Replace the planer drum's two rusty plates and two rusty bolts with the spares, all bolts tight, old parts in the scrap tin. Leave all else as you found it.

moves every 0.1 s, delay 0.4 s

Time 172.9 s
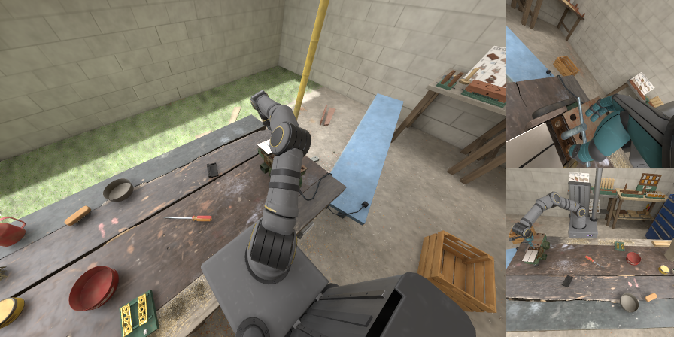C551 R529637398500600501581501442052t513507604i520572605m505572605e524576336 E462552

R501499499500415499500
R501500499500415499500
R500500499500415499500e522481451
R500501500499416500500
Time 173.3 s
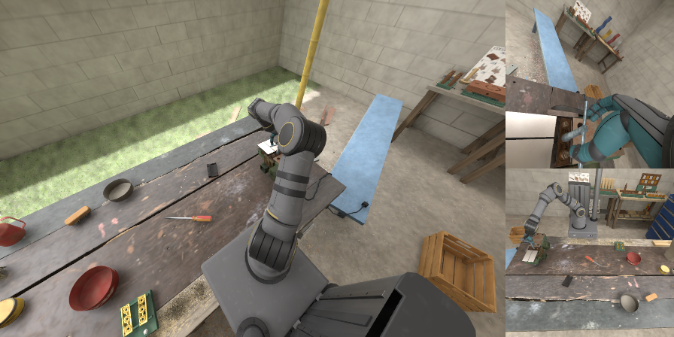C551 R530637398499600501600501505052t513507604i520572605m505572605e528565326 E462552

R500501501500417500500
R501498504501418501500e589551478
R502495506503419501500e598581488
R503492506504419502500
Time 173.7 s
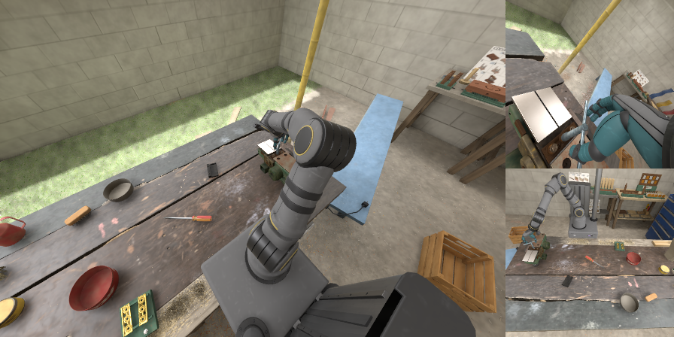C551 R531637398500600499559501581052t513507604i520572605m505572605e533554310 E462552

R504493505503418503500
R502496503501416503500
R500500502500416503500
R498502501500433503500
